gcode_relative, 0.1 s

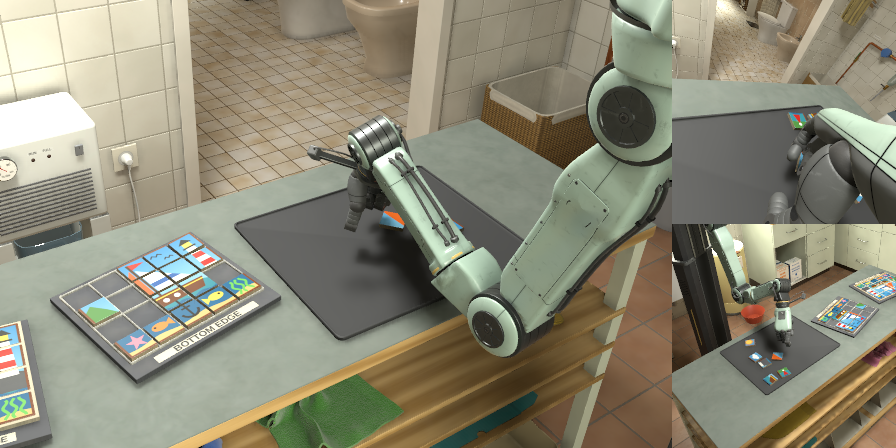R 564 -240 50, 11 6 -99, 24 -97 -3, 30, tips 22 23 128, 22 90 130, 8 53 89, -14 48 80. Base. Camera -22 860 891, 41 -71 -57, -85 -52 4

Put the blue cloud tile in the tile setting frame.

G91 G1 X-16.1 Y-15.4 Z0.2 A-0.3 B0.1 C-4.0 S29.7
